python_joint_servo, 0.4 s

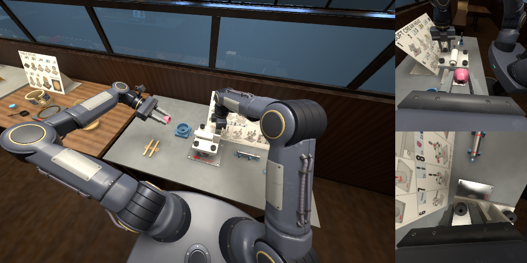R joints -37 54 -12 73 -9 64 108, 511 42 169, 0 -1 -100, -96 -27 0, 35. L joints 79 43 76 90 -2 83 -96, 415 290 281, 0 -87 -50, -100 0 0, 34. Torso joints 517. Base. Camera 45 24 743, 58 17 -79, 28 -96 0
right.servo_j([-0.654, 0.941, -0.213, 1.280, -0.152, 1.112, 1.887])
right.gripper.move(0.035)
left.servo_j([1.380, 0.756, 1.322, 1.563, -0.032, 1.440, -1.677])
left.gripper.move(0.034)
torso.move(0.517)
base.move(0.000, 0.000, 0.000)

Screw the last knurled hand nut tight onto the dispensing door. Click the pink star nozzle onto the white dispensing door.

right.servo_j([-0.532, 0.928, -0.001, 1.280, -0.330, 1.138, 1.045])
left.gripper.move(0.023)
